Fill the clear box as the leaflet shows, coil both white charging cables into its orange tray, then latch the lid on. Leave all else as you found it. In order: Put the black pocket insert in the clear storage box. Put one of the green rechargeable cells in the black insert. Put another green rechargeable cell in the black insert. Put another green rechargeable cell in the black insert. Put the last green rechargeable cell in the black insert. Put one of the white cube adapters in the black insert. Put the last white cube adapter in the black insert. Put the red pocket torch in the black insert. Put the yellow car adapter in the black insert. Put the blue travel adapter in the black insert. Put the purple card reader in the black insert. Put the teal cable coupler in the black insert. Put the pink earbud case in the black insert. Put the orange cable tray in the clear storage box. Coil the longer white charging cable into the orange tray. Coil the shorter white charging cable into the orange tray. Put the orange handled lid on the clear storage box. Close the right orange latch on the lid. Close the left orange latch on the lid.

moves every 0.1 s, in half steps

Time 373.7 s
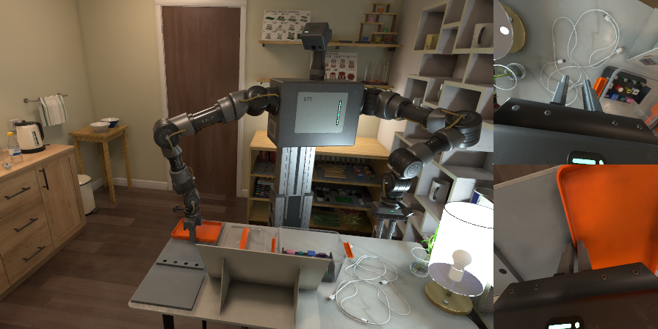C521 R443705534500600501513499599003e424575524 L629655475497600491400497505026e683554490

hold
hold
R500486500
R500462500
R500432500
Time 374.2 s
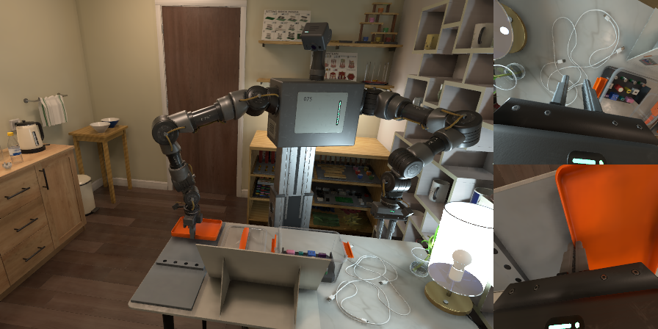C521 R443700534500600500513500599002e422572525 L629655475497600491400497505026e683554490

R503406499
R512394495
R526392487
R545404473
R564420460
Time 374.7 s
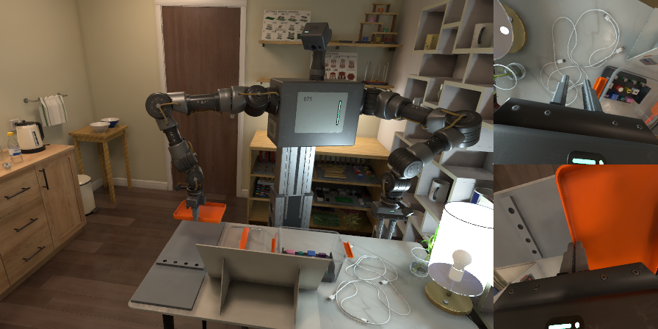C521 R449674530500600500513500599002e416551534 L629655476497600491400497505026e683554490

R581446450500500500500
R592468444
R598486441
R599496439
R599500439e543576400
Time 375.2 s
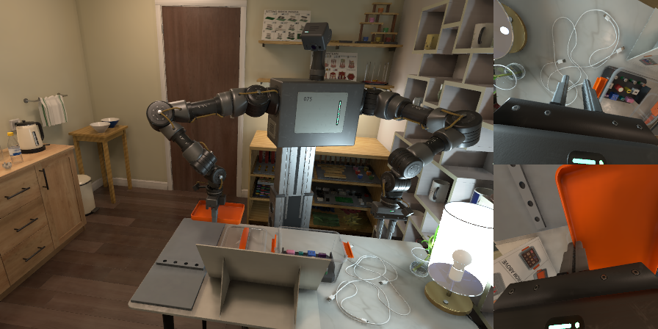C521 R473668516500600500513500599002e420559524 L629655476497600491400497505026e683554490

R599500439500498500500e560572387
R598500441
R599500443
R601500444
R603500448
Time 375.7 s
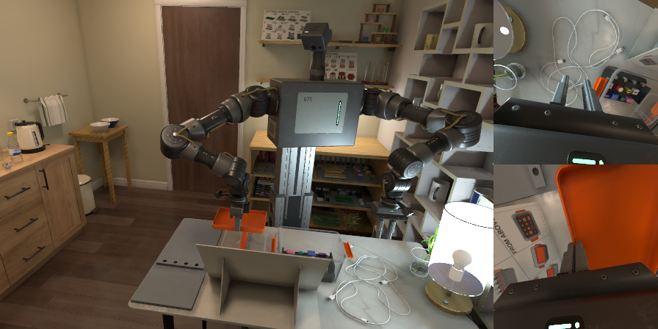C521 R498668501500600500512500599002e438575496 L629655475497600491400497505026e683554490

R606500452
R607500457e625508396
R608498460e634484397
R608498460500498500500e632480414
R608498464e629486435
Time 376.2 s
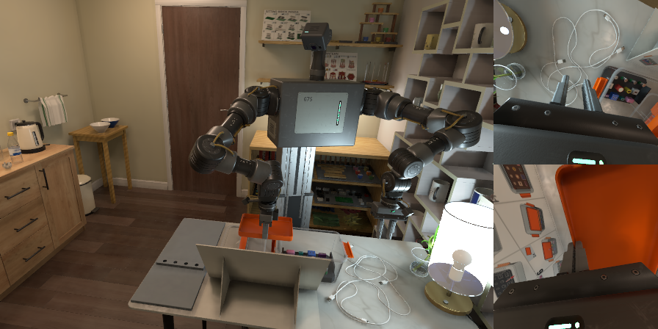C521 R525669490500600500512500599002e469577470 L629655475497600491400497505026e683554490

R609498470e626486447
R611498471500500500500e622490459
R610500473e614496473
R611500475
R611500475
